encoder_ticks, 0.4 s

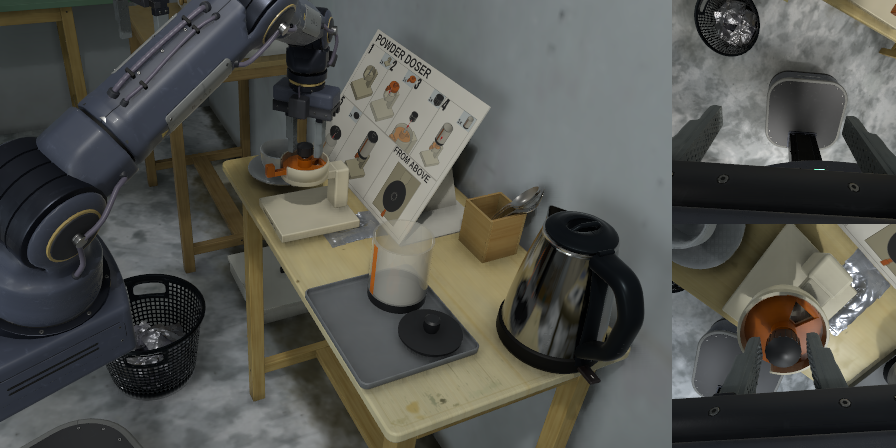R joints -11 63 12 61 -33 67 8, 598 -47 158, 0 -1 -100, 43 -90 0, 40. L joints -21 15 -4 100 -19 72 24, 414 165 338, 0 0 -100, 0 -100 0, 110. Torso joints 539. Base. Camera -142 -834 742, 60 56 -57, 71 -70 5
1923,2762,2181,2743,1676,2811,2135,40,1811,2215,2003,3188,1831,2869,2320,110,539,0,0,2048

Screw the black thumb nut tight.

1972,2774,2284,2744,1579,2838,1538,40,1811,2215,2003,3188,1831,2870,2321,110,539,0,0,2048
